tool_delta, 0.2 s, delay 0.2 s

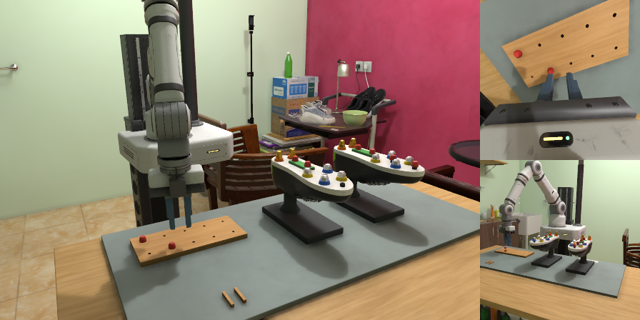R -136 363 716, 1 100 2, 98 -1 22, 23. Base. Camera 445, -1 30 95, 100 2 0

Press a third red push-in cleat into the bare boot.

R497478516501499501500 B500500500
